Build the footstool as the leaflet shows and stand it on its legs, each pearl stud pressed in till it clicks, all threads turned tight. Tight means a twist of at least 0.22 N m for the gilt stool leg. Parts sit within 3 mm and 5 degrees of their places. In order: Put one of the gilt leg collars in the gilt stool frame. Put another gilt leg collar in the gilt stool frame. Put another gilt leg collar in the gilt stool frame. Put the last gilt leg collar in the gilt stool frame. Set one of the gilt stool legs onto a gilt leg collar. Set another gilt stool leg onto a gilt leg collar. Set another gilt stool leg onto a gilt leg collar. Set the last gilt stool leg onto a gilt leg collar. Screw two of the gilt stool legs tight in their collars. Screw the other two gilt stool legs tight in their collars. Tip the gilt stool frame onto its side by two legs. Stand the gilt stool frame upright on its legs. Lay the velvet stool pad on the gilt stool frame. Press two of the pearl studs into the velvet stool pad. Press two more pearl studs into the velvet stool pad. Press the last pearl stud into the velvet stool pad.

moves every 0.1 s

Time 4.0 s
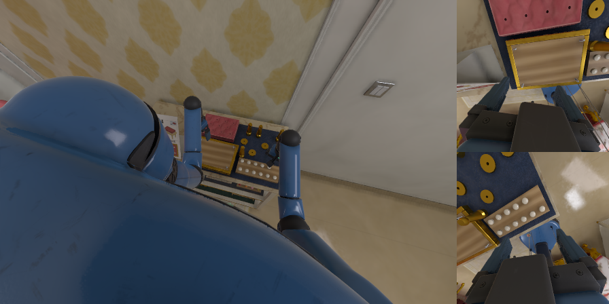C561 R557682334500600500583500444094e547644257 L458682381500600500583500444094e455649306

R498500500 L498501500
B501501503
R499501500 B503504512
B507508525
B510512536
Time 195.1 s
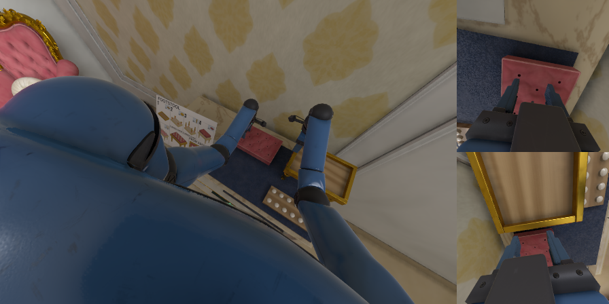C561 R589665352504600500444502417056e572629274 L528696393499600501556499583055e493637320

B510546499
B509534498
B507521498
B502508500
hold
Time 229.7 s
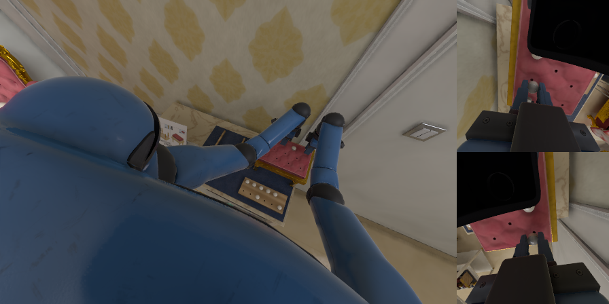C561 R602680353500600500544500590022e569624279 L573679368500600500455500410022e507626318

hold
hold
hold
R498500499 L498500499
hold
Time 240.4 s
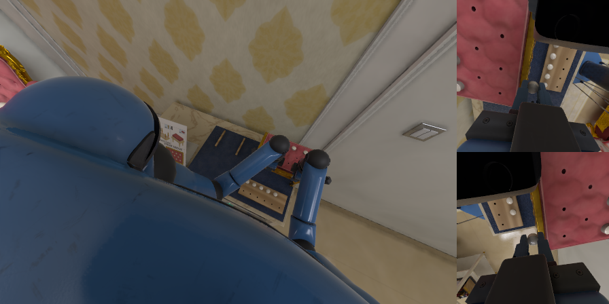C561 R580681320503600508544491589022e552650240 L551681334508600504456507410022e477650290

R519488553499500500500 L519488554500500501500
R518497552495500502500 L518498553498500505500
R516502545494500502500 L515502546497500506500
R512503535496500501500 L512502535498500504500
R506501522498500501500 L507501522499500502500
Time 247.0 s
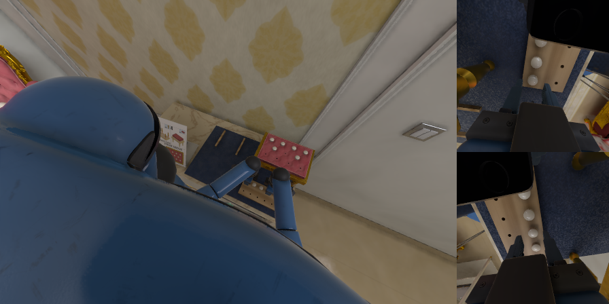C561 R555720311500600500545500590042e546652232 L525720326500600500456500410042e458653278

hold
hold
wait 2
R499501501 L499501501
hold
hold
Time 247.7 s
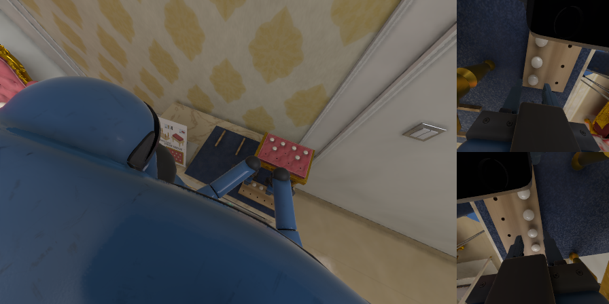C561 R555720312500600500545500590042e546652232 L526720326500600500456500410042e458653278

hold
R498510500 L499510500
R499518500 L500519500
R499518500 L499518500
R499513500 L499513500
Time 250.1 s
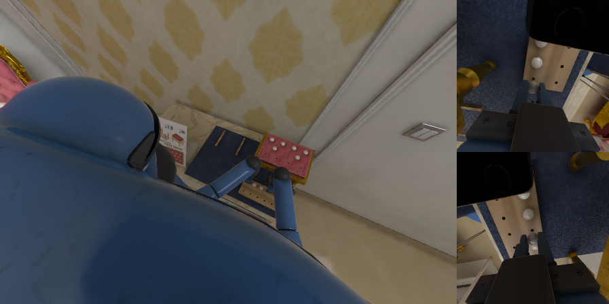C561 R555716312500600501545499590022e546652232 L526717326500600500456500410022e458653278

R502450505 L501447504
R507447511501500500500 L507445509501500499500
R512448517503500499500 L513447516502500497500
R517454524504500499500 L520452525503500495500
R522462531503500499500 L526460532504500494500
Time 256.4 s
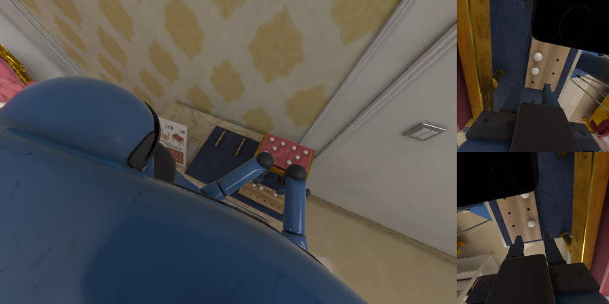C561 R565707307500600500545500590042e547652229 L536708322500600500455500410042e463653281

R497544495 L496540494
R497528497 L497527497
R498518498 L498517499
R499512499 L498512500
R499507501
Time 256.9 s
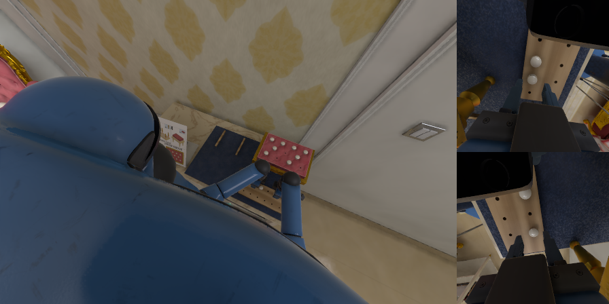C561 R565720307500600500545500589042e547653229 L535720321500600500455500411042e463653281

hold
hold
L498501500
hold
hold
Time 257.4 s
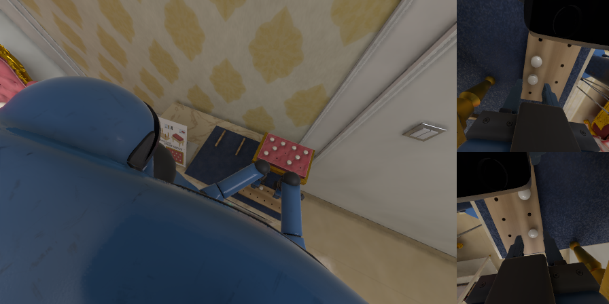C561 R565720307500600500545500589042e547653228 L535720321500600500455500411042e463653281

hold
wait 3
L499501500
hold
hold
hold
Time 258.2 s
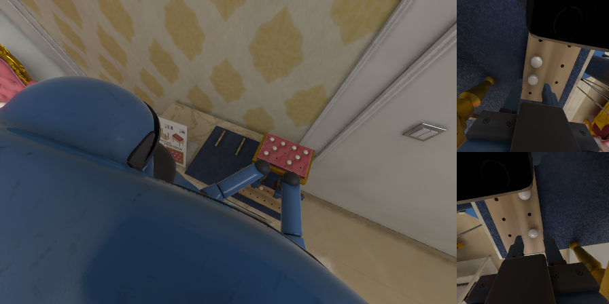C561 R565720307500600500545500589042e547653228 L535720321500600500455500411042e463653281

R499510500 L499510499
R499518499 L500519499
R499518499 L499519499
R499513500 L499513500500499500500
R499507501 L498507500
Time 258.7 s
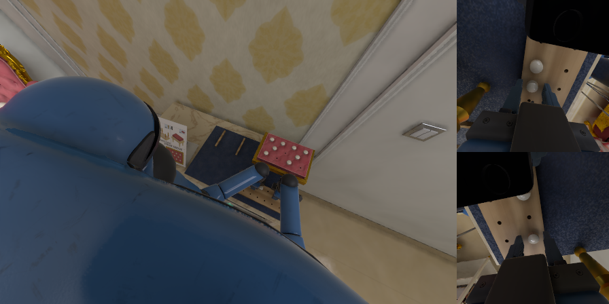C561 R565727306500600500545500590042e547652229 L536727321500600500456500410042e464653282

R498502500 L498503500
hold
R498501500500499499460 L498501500500500500460
R499501500500499499460 L498500500500500500460
R499500500500500500460 L499500500500500499460
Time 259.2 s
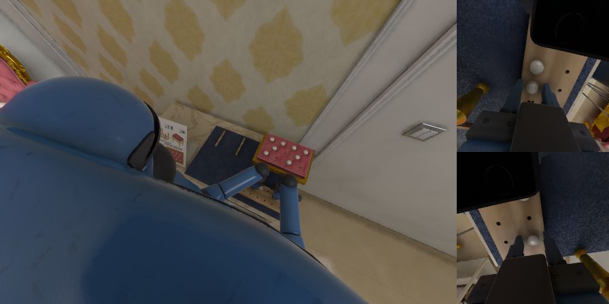C561 R565727306501600500544500590042e547652229 L536727321500600500456500410034e464653282

L499501500500500499466
R498501500500500500468
L498501500
hold
hold
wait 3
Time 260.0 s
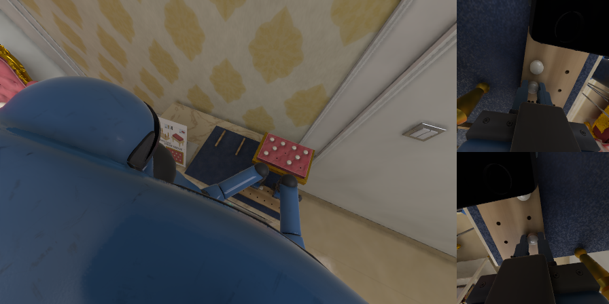C561 R565727306500600500544500590022e547652229 L536727321500600500456500410022e464653282

R498494500 L498494500
R498485500 L498486500
R498474500 L499475500
R499465500 L499465501
R500455501 L500454502
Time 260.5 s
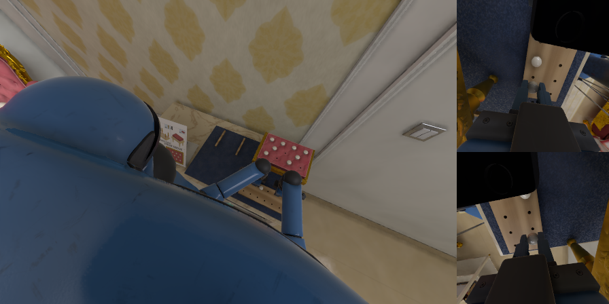C561 R565714307500600501544499590022e547653228 L536714321501600500456501410022e462653281

R502447504 L502446504
R508444510501500499500 L509444509500500499500
R515446516503500499500 L516446516501500497500
R523452524505500498500 L525453523503500495500
R529461531506500498500 L532461529504500494500
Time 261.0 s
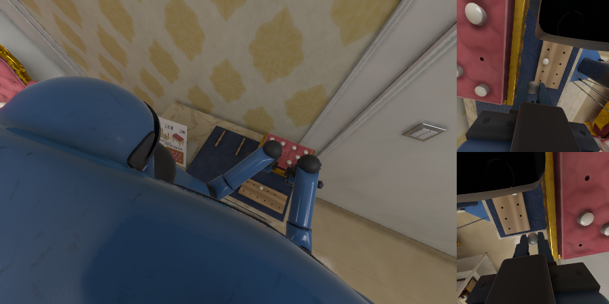C561 R574685315502600507544493590022e550651236 L546685329507600504456506410022e471652286

R534474534503500499500 L535474533502500498500
R535486533498501500500 L535486534499500502500
R530494528496501500500 L529495528497500505500
R522499521496500500500 L520500521496500506500
R512501513496500501500 L512501513
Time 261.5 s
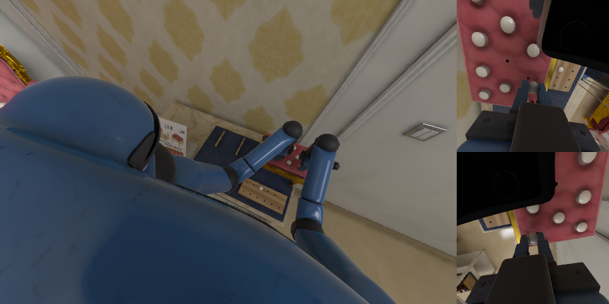C561 R590680330501600502544497590022e558644255 L561680344500600499456499410022e491643300

R505500506497500501500 L506500507
R501500501
R498500499499500500500
hold
R499500501500500500500 L499501500
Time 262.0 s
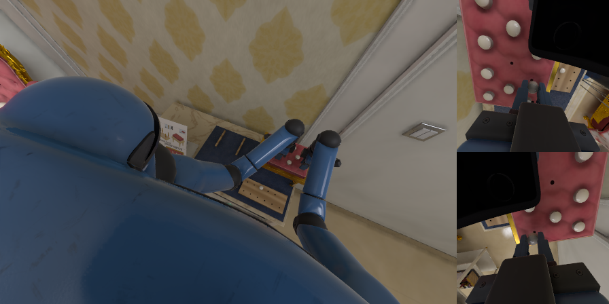C561 R591679331500600500544500590022e561641259 L563680346501600500456500410022e494641303

R499501501
hold
hold
hold
hold
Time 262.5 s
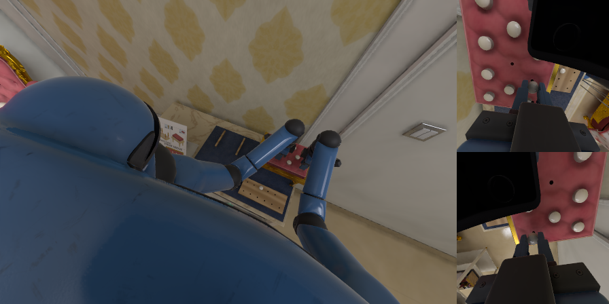C561 R591680331500600500544500590022e560641259 L563680345500600500456500410022e494641303

hold
hold
hold
hold
R499501500 L497502500
R499503500 L498503500
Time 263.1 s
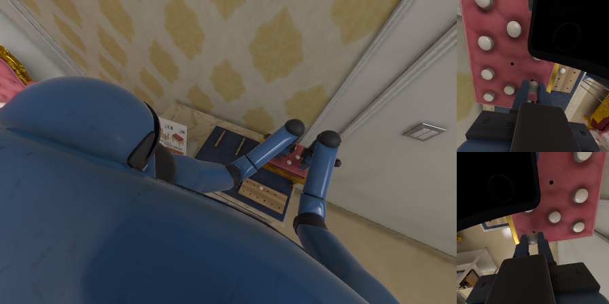C561 R591680331500600500544500590022e560641259 L563680345500600500456500410022e494641302

R499504500 L498504500
R499505500 L499505500
R499505500 L498506500
R499505500 L498505499
R498505499 L498505499
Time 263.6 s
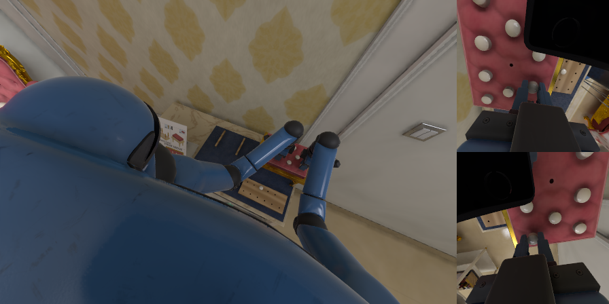C561 R592682331500600500544500590022e560641259 L563682345500600500456500410022e493642302

R498505499 L498505499
R498504500 L497504499
hold
hold
L498501500
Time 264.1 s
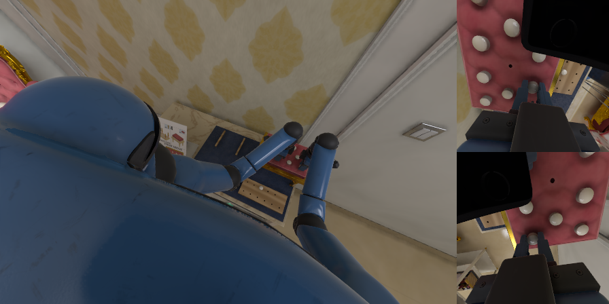C561 R592684331500600500544500590022e560642258 L563684345501600500456500410022e493642302

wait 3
L498500499
R498500499
hold
hold
R498505499 L498505499
R498509499 L498509499
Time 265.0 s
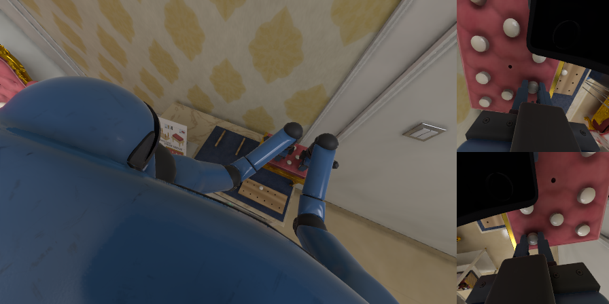C561 R592684331500600500544500590022e560642258 L563684346501600500456500410022e493642302

R498511499 L497511499
R498512499 L497512499
L498513500499501501500
hold
L497512499
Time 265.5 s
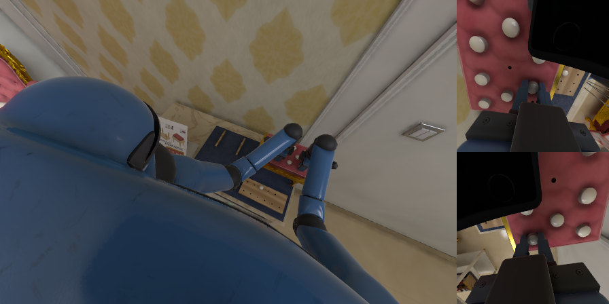C560 R593686332501600501544499590022e561642259 L564686347501600501456501410022e494642303

hold
R498511499499500501512 L497511499499500501512
R498506499 L497506499
R498501499498500501520 L498501499498500501520
R498500499 L498500499
hold
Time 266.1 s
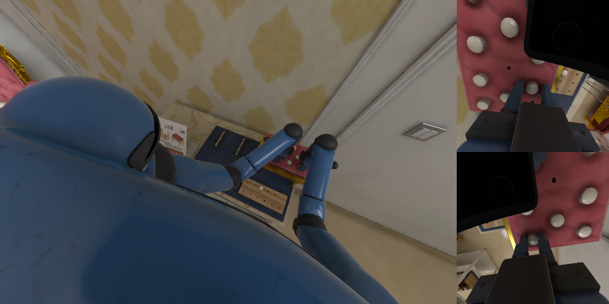C561 R591685331500600500544500590031e560642258 L563686345500600499456499410041e493642302

R497499498
R497498499 L497498499
R499493498 L495487497
R501487496501500499500 L492479491501500499500
R502485492501501499500 L484487475502500497500
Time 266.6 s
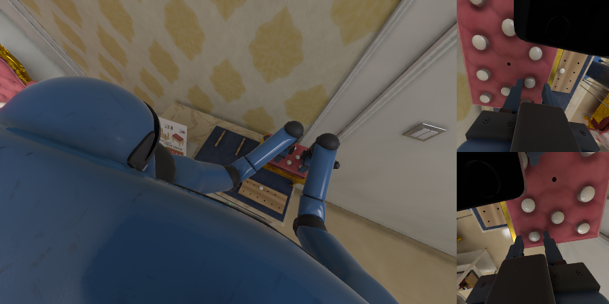C561 R592682330500600500545500590042e560642257 L562680343501600500456501410042e492642301

R504487488502502498500 L474503459503500495500
R507489481505503497500 L469520452500500499500
R510492474507504496500 L469533454497500504500
R512495471506505496500 L475545463498500504500
R514499471505505497500 L482554474499500502500
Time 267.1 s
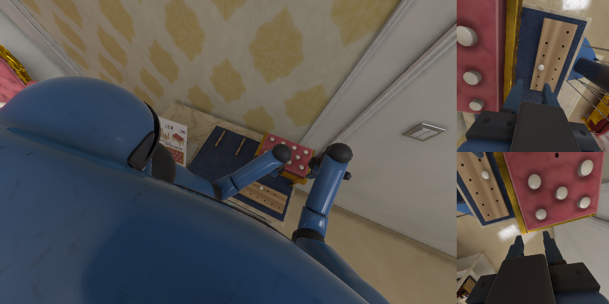C560 R598676319506599509550489586042e559647247 L549692322500600501456501410042e475651287

R514502471504505497500 L489557484
R513503471503505497500 L493553491
R510502475502505498500 L495540495
R508502479502504498500 L496527497
R507502481502502498500 L498518499
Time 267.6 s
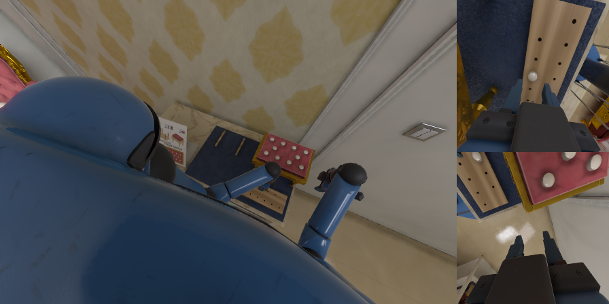C561 R605677304511598515557481580042e556651234 L545717316499600500456499410042e469652283

R505502484502502499500 L498512500
R502501491 L499506500
hold
hold
L498500501
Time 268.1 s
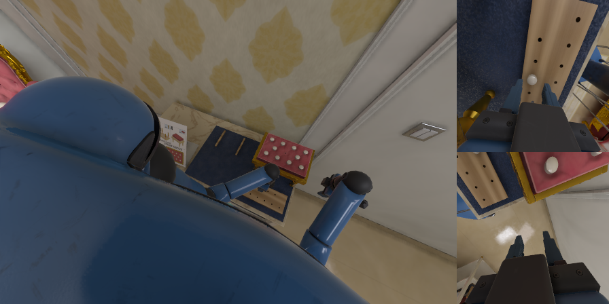C561 R607677300512598517558479579042e554652230 L545720316500600500456500410042e469652283

hold
hold
hold
L499510500
L500519501
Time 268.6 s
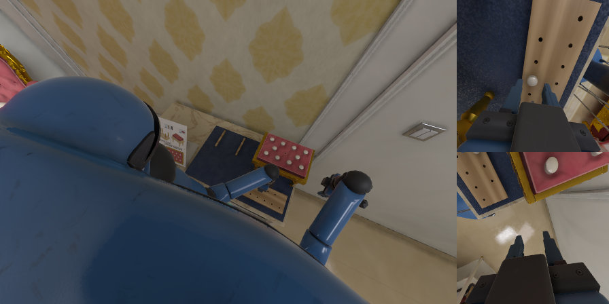C561 R607677300512598517558479579042e554652230 L545722316500600500456500410042e469652283

L499519500
L498514500
L498508500
hold
hold
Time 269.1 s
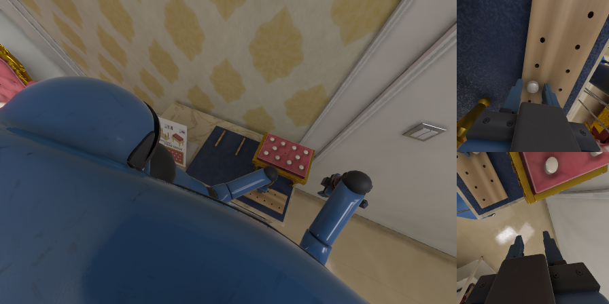C561 R607677300512598517558479579042e554652230 L545727316500600500456500410042e471652284

L498500500500500499460
L498500500500500499460
L498501500500500500460
hold
L499501500500500500471
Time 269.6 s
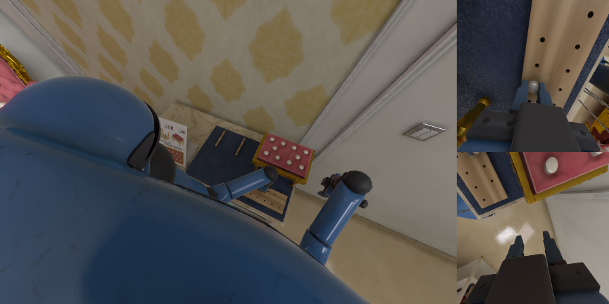C561 R607677300512598517558479579042e554652230 L545727316500600500456500410022e470652284

hold
hold
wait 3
L498493500
L499484500
L499472501
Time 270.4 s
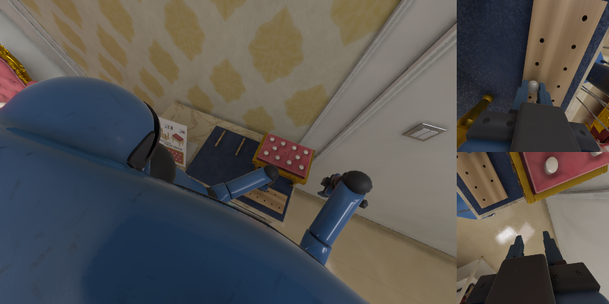C561 R607677300512598517558479579042e554652230 L545724316500600500456500410022e470652283

L500460502
L503450505
L506443509
L510442515
L515446520500500500500
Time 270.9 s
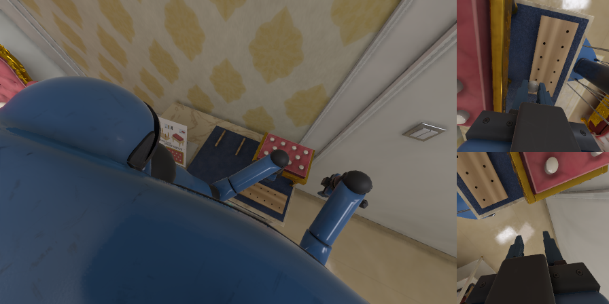C561 R607677300512598517558479579042e555652230 L550693322501600500456500410022e474651286

L523452528502500497500
L529460536503500495500
L532471541
L534480544499500501500
L534485544498500503500
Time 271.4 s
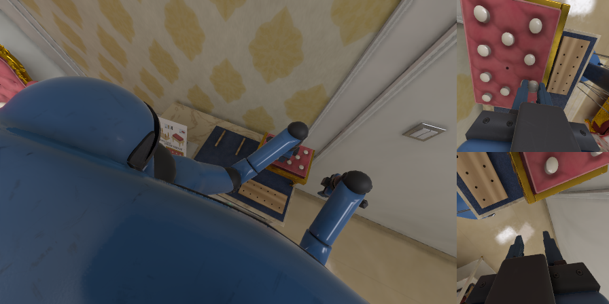C561 R607677300512598517558479579042e555652230 L567676343503600501456502410022e494642300

L531490540499500503500
L520503527500500502500
L509513513
L501515504
L498511500
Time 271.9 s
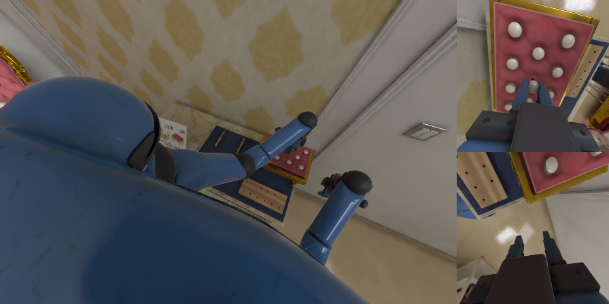C561 R607677300512598517558479579042e554652230 L576679353500600500456500410022e505632310

L497507499
hold
hold
hold
hold
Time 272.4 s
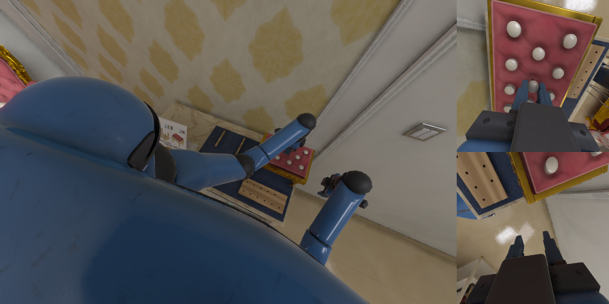C561 R607677300512598517558479579042e554652230 L576680353500600500456500410022e505632309

R498500500
hold
hold
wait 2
L498502500
L497504500
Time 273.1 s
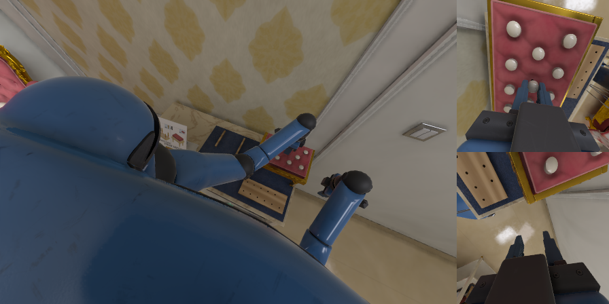C561 R607677300512598517558479579042e554652230 L576680353500600500456500410022e505632309

L497505500
L497505500
L497505500
L498505500
L498505500
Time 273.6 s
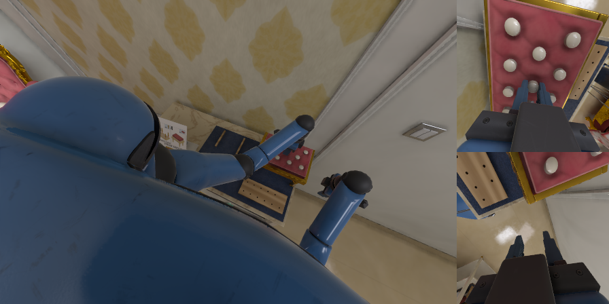C561 R607677300512598517558479579042e554652230 L575683354500600500456500410022e505632310

L498504499
hold
hold
hold
L498505500
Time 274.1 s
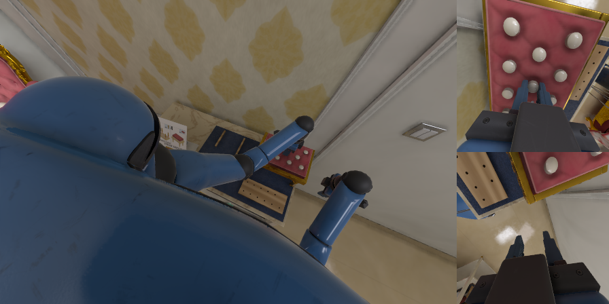C561 R607677300512598517558479579042e554652230 L575684353500600500456500410022e505632309

L498510500
L497511500
L497513499
L497514499
L497513499
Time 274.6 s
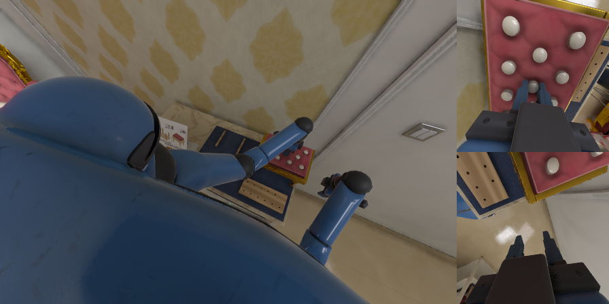C560 R607677301512598517558479579042e555652231 L577686355501600501456501410022e506632311

hold
hold
L497507499499500501512
L497501500499500500520
L498500500
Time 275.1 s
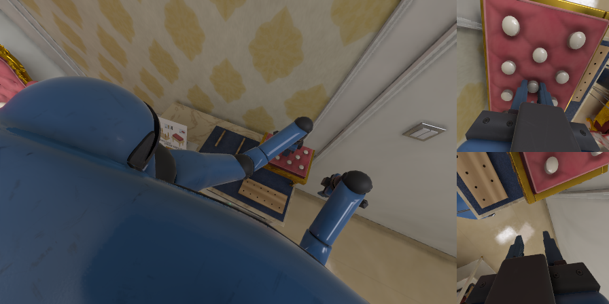C561 R607677300512598517558479579042e554652230 L575686354500600500456500410031e504632309

hold
hold
L497498500
L493487499
L487478498501500500514
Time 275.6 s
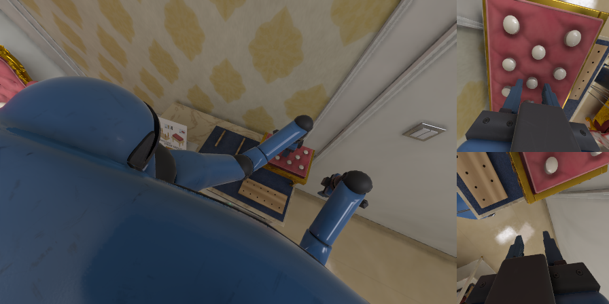C561 R607677300512598517558479579042e554652230 L574682353500600500456500410042e504633309

L471479497502498498500
L454485495503496497500
L442493493504495496500
R497500499500500499500 L438500492504495495500
L437504492504495496500
